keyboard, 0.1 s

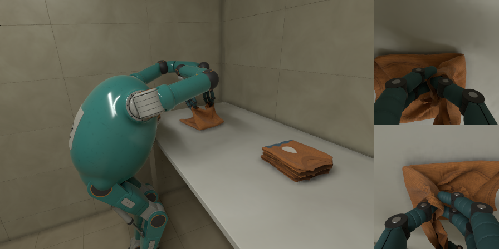R 22 367 1301, 26 97 0, -51 14 85, 0, tips 0 -5 146, 12 9 145, -12 8 148. L 139 372 1383, 18 98 -10, 51 -18 -84, 0, tips 0 -2 144, 12 -8 148, -12 -13 144. Base. Camera 490, -2 34 94, 100 5 0

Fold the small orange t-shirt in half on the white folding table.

R> a4 f4 w5 L> a4 f5 w5
